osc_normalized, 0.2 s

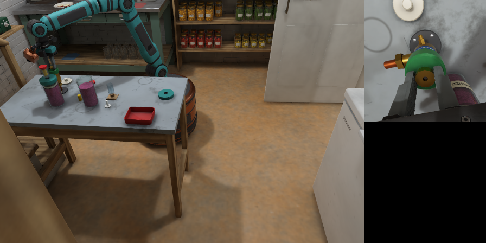R 608 -503 969, 0 0 -100, 9 100 0, 25. Base. Camera 2006 409 1674, -78 -9 -62, -7 100 -6

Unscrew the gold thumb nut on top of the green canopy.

[0.000, 0.000, 0.000, 0.000, -0.001, -0.382, 0.35, 0.000, 0.000, 0.000]
